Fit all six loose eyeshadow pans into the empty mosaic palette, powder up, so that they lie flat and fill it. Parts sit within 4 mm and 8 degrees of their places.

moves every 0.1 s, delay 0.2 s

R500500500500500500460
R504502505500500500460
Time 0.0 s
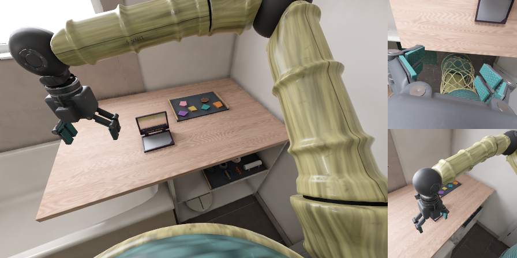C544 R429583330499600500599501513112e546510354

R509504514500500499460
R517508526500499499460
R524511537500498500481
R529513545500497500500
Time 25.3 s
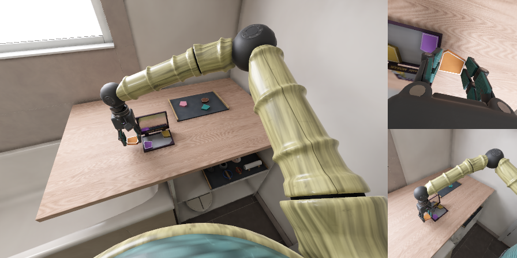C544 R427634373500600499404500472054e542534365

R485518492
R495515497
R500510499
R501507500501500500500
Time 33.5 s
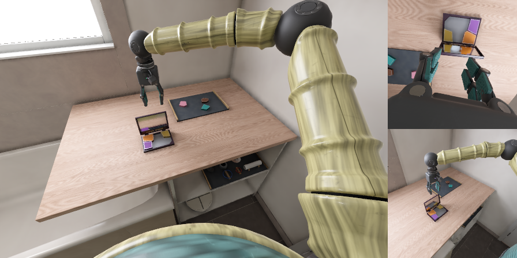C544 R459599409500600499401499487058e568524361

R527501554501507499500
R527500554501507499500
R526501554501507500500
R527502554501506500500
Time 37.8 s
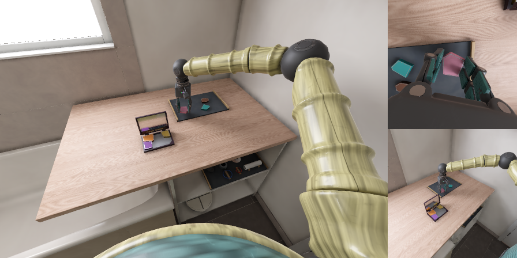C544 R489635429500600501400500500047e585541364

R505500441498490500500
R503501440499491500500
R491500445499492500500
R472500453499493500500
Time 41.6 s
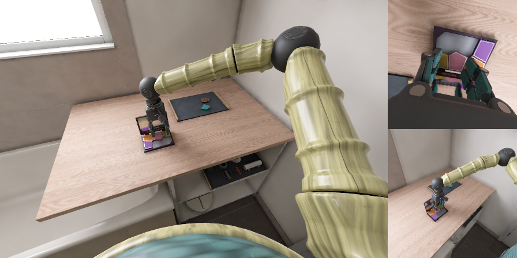C544 R462634390500600500403500475054e573535365

R554501518500503499500
R549500527499507499500e537506490
R543500536499512500500e528508493
R536500544500517500500e517507496
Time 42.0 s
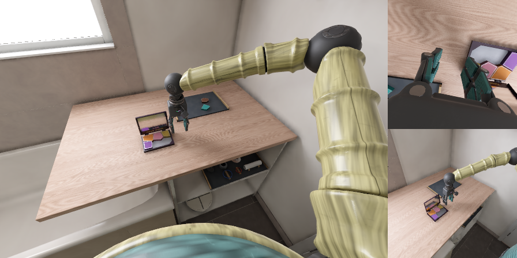C544 R489633397500600500402500479054e598535358

R529500549500520499500e505506500
R525500552500521499500e498507503
R524500553501521499500e496507504
R524500553501520499500
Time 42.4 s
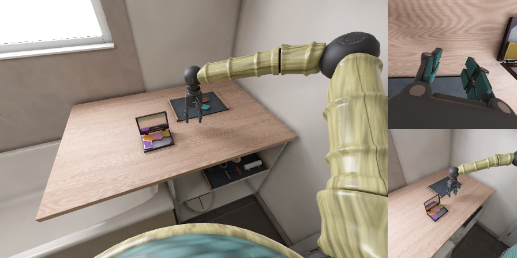C544 R504633417499600499400499505054e602538358

R524499553501518500500
R522500549501513500500
R519501544501508499500
R513503532
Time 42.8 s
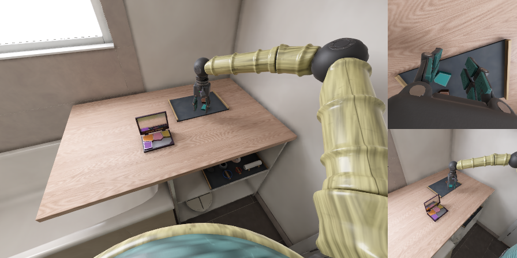C544 R514633437499600499405500530054e600542359

R507507519501501500500
R503506508
R500502503
hold
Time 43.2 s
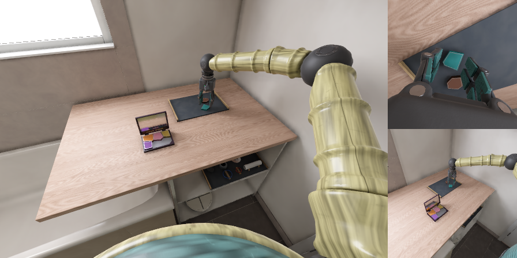C544 R521636452499600499407500538054e596547362

hold
hold
hold
hold
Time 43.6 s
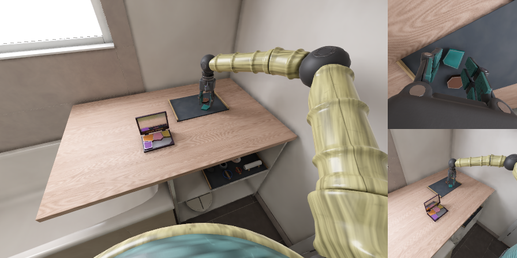C544 R521636452500600500407500537054e595547362

hold
R499499499
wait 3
R499508499
R499516499500501500500
R499517500
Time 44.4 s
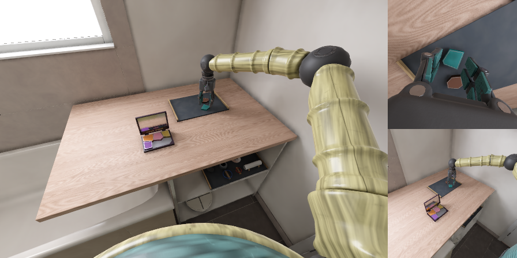C544 R521637452500600500407500537054e595547363

R499511500
hold
hold
hold
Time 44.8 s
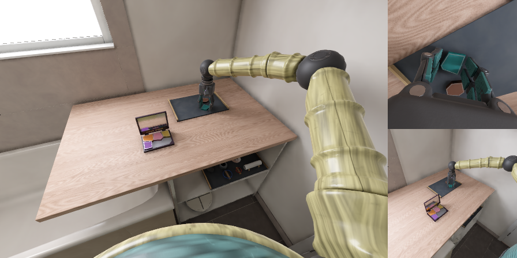C544 R521642452500600500408500538054e595549363

R500500500
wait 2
R499499500500500500460
R499500500500500500460
R500500499500500500460
R500500499500500500490
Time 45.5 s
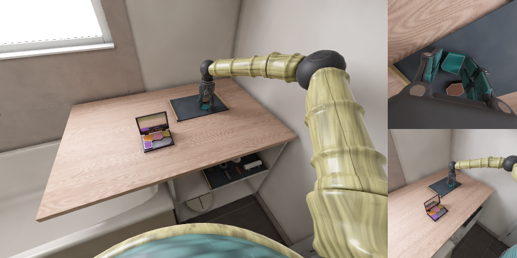C544 R521642452500600500408500538048e595549363

R499494499500499500490
R498484498500498500490
R492479487500490500500
R482484468500477500500
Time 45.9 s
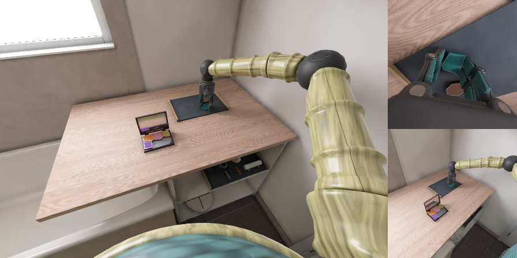C544 R520640451500600500407500537044e595548363

R475492454500465499500
R473497450500456500500
R473500450499451500500
R473500452499448500500
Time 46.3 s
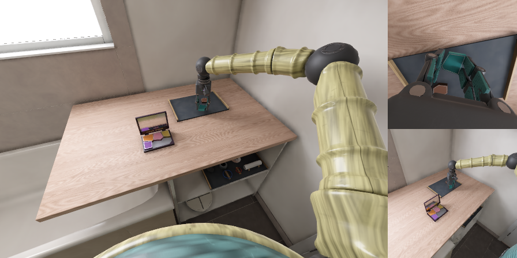C544 R512634437500600501400500498044e600543360

R474500453499448500500e505504499
R474500454499448500500
R474500455499448500500
R471500454499448500500
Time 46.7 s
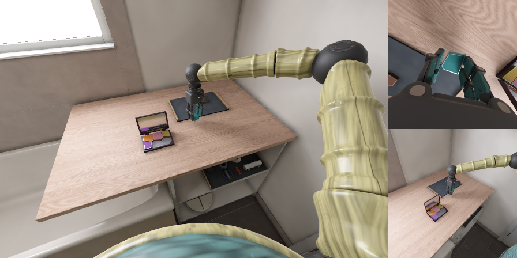C544 R501634416500600501430501428044e602543359

R465501455499450500500
R459500457499453500500
R453500462499462500500
R448500468499475500500e460503512
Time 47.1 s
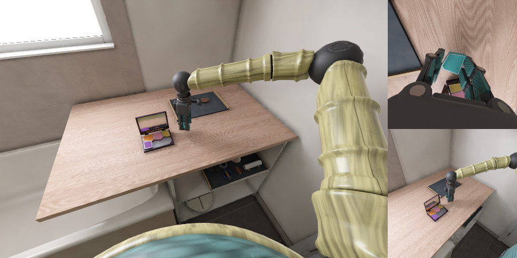C544 R489634399500600501492501400044e598543361

R447501473499487500500e456505512
R452501478500495500500
R464503483
R478507490
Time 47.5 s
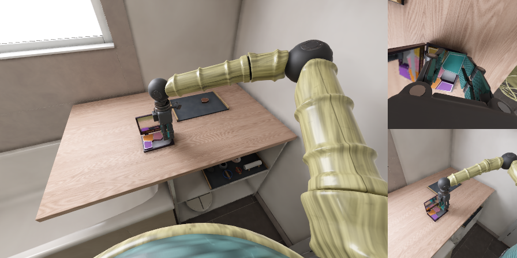C544 R464635383500600500534500406044e576544366

R490508496
hold
hold
hold
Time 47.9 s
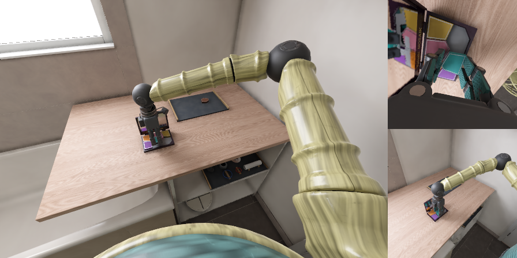C544 R455637379500600500534500406044e570545367

hold
hold
R501500501
hold
R500500500
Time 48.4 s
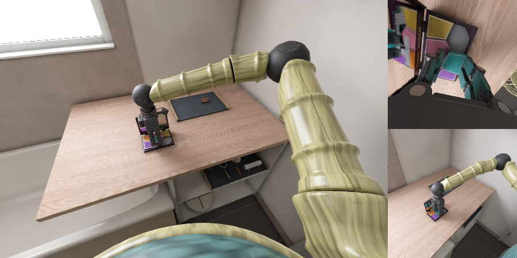C544 R456637379500600500534500406044e570545368

hold
hold
R501502498500501500500
R502505497
R501506498500501500500
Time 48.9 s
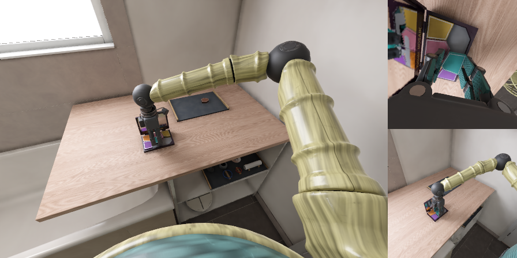C544 R456637379500600500534500406044e571545368

R500506499
R499505500
R499503501
R499502501
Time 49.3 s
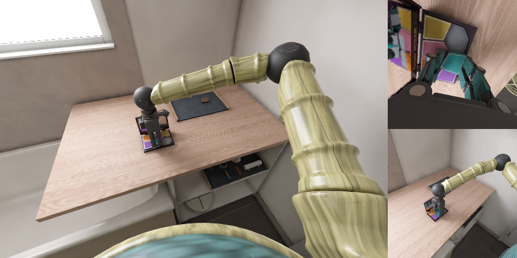C544 R456640378500600500532500405044e570546368

R499502500
hold
hold
R500500500500500500514
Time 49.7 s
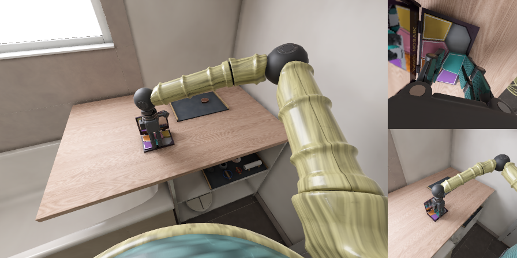C544 R456641379500600500532500405044e570547368

hold
hold
hold
R500498500
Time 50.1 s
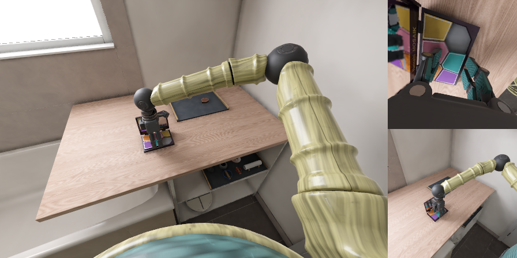C544 R456641379500600500532500405058e570547368

R501489500
R505480502
R523481508500499500500
R542487516500497500500
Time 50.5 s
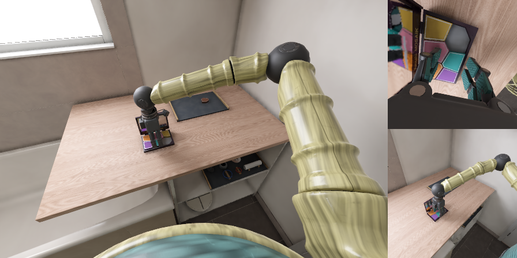C544 R456638379500600500532500405059e571546368

R554494521500492500500
R555499524499486500500
R553500529499482500500e547511489
R549500535500479500500e541511489
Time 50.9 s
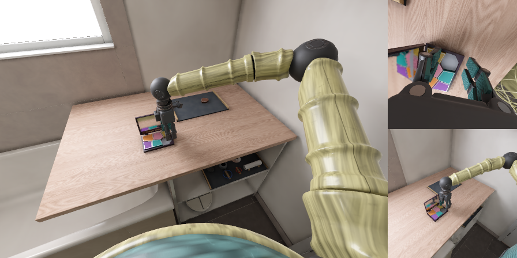C544 R478633388500600500544500410058e591544363

R541500543500476500500e528511492
R534500550500475499500e517512496
R526500555500474499500
R521500559501473500500
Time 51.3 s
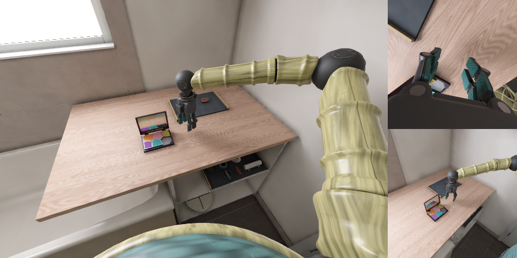C544 R497633406499600499572500430058e605549359

R519500559501473500500
R518500559501473500500
R518499559501475500500
R518499558501477499500
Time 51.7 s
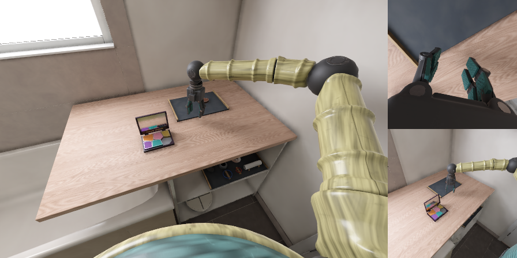C544 R507633432499600499594500465058e602554362

R517499559501479499500
R517500558501482500500
R516501554502488500500
R514501547502494500500
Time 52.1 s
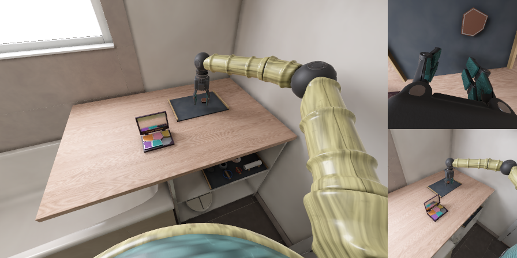C544 R516633457500600498600500496058e592559366

R508504532
R503507518
R500505507
R499501502
